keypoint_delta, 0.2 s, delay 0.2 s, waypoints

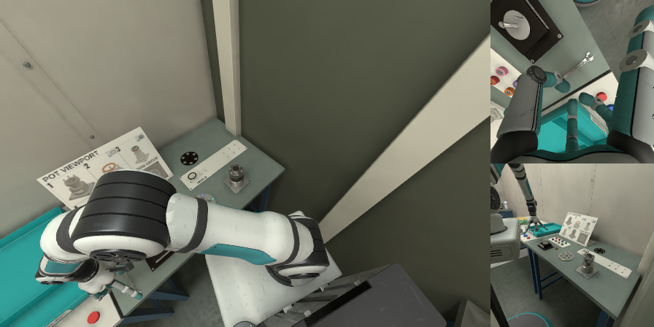R -446 769 81, 0 100 0, -73 0 -69, 22, tips 0 -19 133, 112 -36 130, 11 15 132, -11 16 133, -110 -35 132. Camera 884, 0 80 60, 100 0 0

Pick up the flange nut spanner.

R495547494496499497503499503t500500500i501500499m499501500r500501500l496499496
